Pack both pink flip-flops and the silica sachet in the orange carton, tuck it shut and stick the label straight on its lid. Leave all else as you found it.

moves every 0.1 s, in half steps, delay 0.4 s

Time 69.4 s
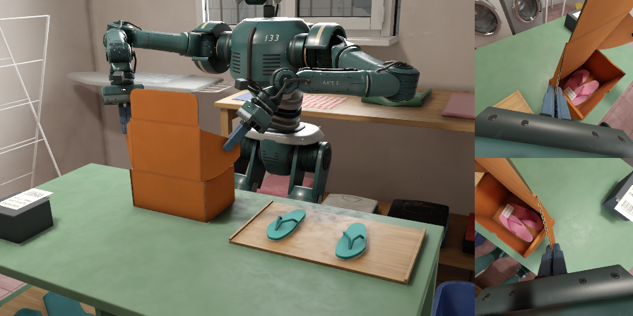C519 R422593581506595468405496469002e403536671 L490594541433571478474505596002e602560562

R529504501492536498500 L490508521499464503500e452516488
R529504498492536498500 L488508519500464504500e446516489
R529504498491536496500 L487508520499466506500
R529506498489534498500 L486510519499466506500
R528506496489532498500e513492475 L486512519497466507500
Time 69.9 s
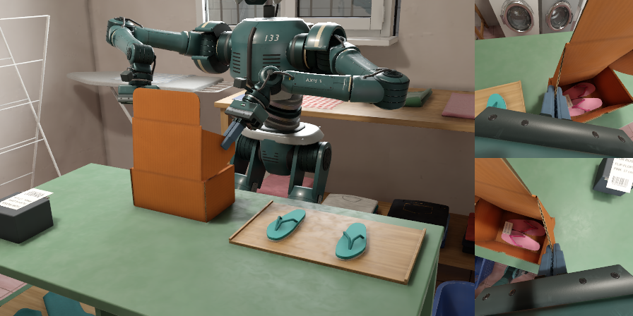C519 R429594583494593463400496505002e403533672 L488595547442567453441505581002e595564561

R527508495487530499500 L486512519495468508500
R526510496486528500500 L487514517494472509500
R523514499482522502500 L490518518489478512500
R521520503477516505500 L495522518484482512500
R519524507474510507500 L499528517478490514500e479526511
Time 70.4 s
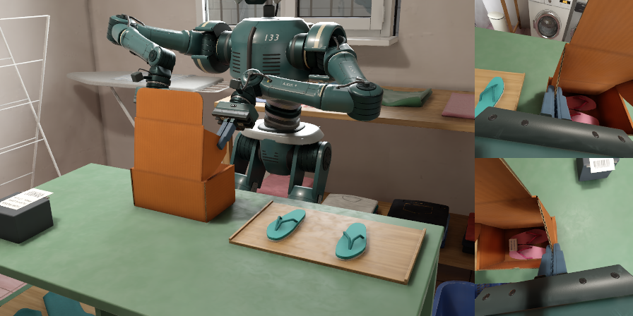C519 R436595582481589459408498540002e406531666 L485596552457561433417502555002e579570559

R515528509471502511500 L503532517474496514500
R513530509470498512500e495532496 L504534514474500514500
R511530507470496512500e499536491 L503534512473500513500
R510528505474496512500e497542492 L504532510474500512500
R509524504478496509500e501540490 L503530508478500509500
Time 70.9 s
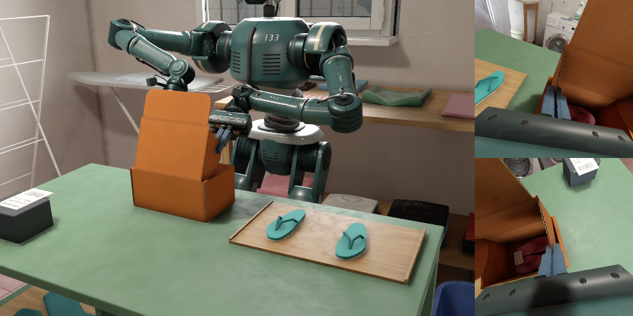C519 R441601584466577446418503557002e408533661 L484601556463542417408496539002e568578561

R508514502486496504500 L500520504486502504500
L499512503
hold
L498508501500500496500
hold
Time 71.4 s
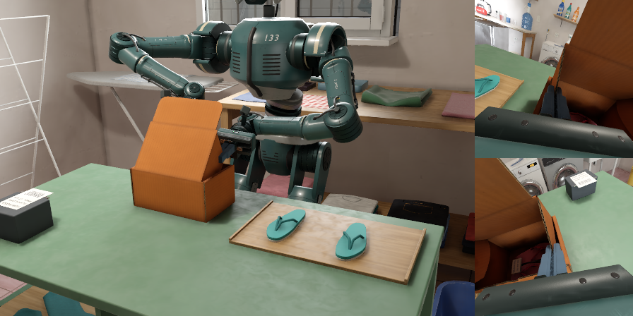C519 R442608585456556430418506556002e408544658 L485607559459516410409492540002e568586564

hold
R506500498502494499518
hold
hold
R497500499
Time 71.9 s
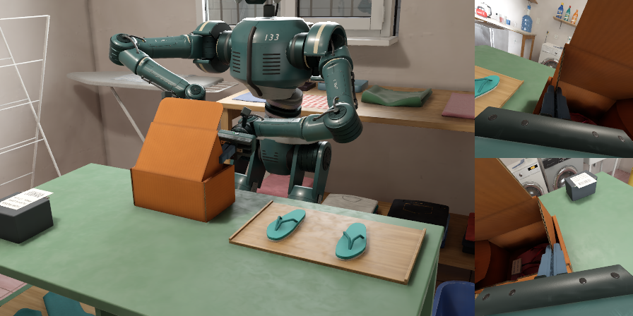C519 R442608586456556429418507556002e408545658 L485607559459515410409492540002e567586565

R499498503
R512486519
R521474537
R509464549500506496500e495478518
R489458550504514491500e486472535
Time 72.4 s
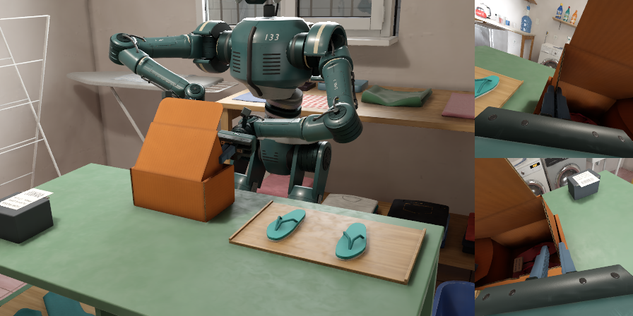C519 R443608585458556429416507554020e407545658 L485607559459514410409492541002e567586565

R455458545506522484500e474472568
R427458539507528481500e470472590
R420458531508530479500e476474593
R426456525508530479540e486476580
R442458513506530480540e494478551
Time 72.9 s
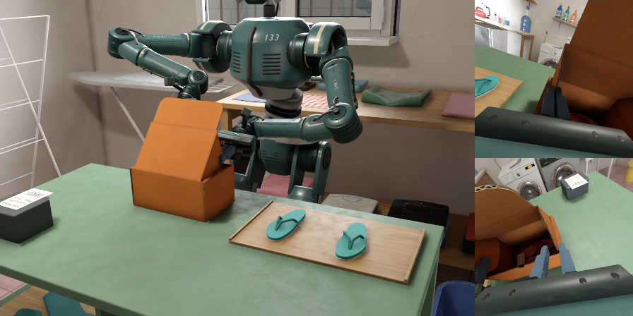C519 R443600596457560432420510560020e405541663 L485607559458514410409492541002e567586565

R458458498506528480540
R472460485508528479540
R480460480508530479540
R487460475509530480540
R493458471508530479540
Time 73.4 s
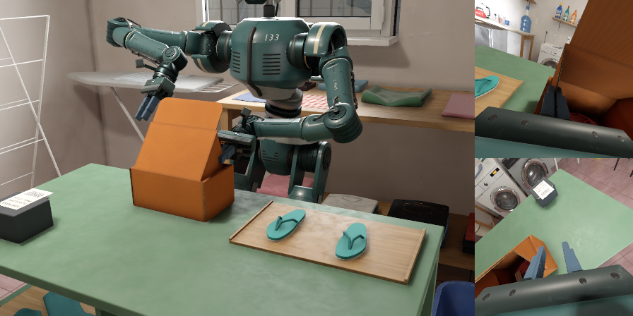C519 R425588603454573449443520580037e400534685 L485607559458514410409493541002e567586565

R499460468508530479539
R502464466508530479500
R509468461508530479500
R517472459506530480500
R528478451506530480500e535482435
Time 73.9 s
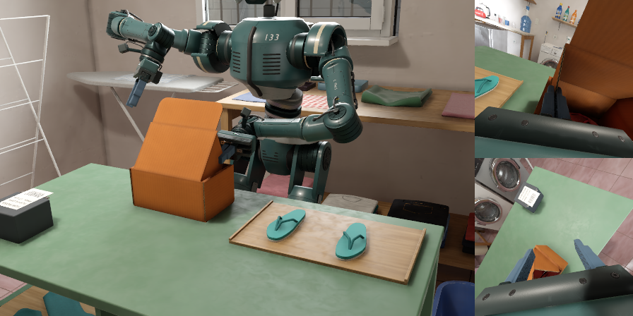C519 R421576597459585467473523593082e403528679 L485608559458514410409493541002e567586565

R539484442506530480500e542484428
R549488436507530477500
R555494434507530477500
R556496436506530480500
R559496437506530480500
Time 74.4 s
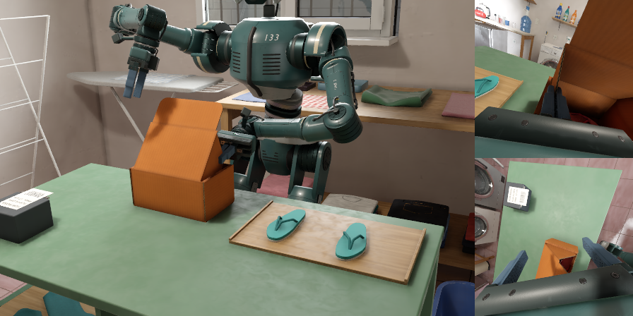C519 R427568585471594483505519598107e410523664 L485608559458514410409493541002e567586565

R565504438505528478500
R569512445504526481500
R561518459505522485500
R548516472502516489500
R524510485500508493500
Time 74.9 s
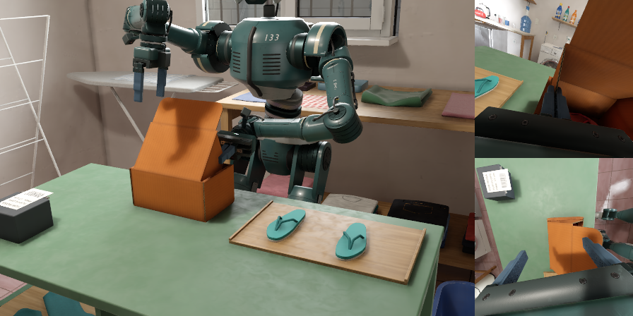C519 R441566569487599495533509594107e425523642 L485608559458514410409493541002e567586565

R507504496
hold
hold
R502514515
R509528532
